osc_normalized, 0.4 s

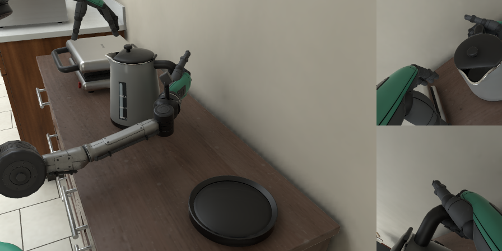R 734 -4 158, -7 98 18, 100 6 8, 0, tips 64 96 80, 22 37 74, 5 39 72, -10 37 67, -25 38 62. L 571 124 236, 0 0 -100, -100 0 0, 96, tips 15 12 123, 21 -106 124, 4 -106 125, -13 -107 122, -28 -104 102. Camera 379 -839 499, 40 76 -51, 89 -45 2

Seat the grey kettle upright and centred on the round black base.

[0.051, -0.012, 0.203, -0.064, 0.080, -0.050, 1.00, 0.000, 0.000, 0.000, -0.002, -0.002, -0.008, 0.000, -0.005, -0.025, 0.003, 0.008, -0.037, -0.006, -0.003, -0.009, 0.002, -0.003, 0.000, 0.000, 0.000, 0.000, -1.00, 0.000, 0.000, 0.000, 0.000, 0.000, 0.000, 0.000, 0.000, 0.000, 0.000, 0.000, 0.000, 0.000, 0.000, 0.000]
